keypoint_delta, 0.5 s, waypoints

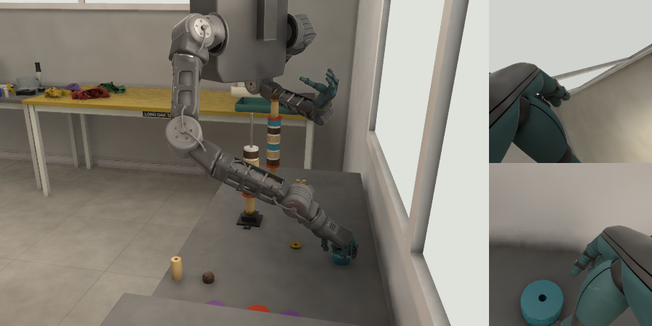R 281 646 1033, 19 92 34, 87 0 -49, 44, tips 15 6 125, 15 87 126, 6 44 74, -10 40 66. L 249 203 1444, -67 -63 -39, -67 29 68, 96, tips 15 12 123, 21 -106 124, 4 -106 125, -13 -107 122. Base. Camera 695, 0 34 94, 100 -1 0

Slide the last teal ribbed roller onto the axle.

R513530525503501496495500500t500500500i500500500m500500500r500500500 L500500500 B500500500
